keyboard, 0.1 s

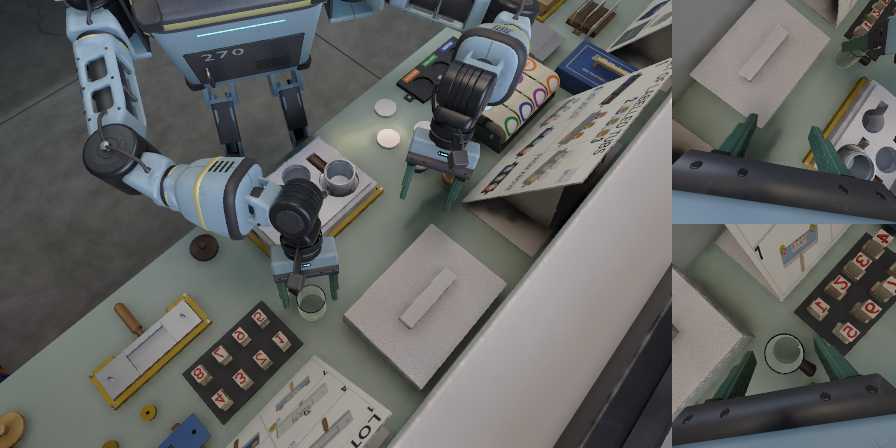R -41 737 208, 7 91 -41, -98 -1 -18, 79. L 172 649 369, -15 91 -40, -95 -1 33, 70. Base. Camera 818, 1 90 44, 100 -1 0

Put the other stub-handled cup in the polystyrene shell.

R> d1 f5
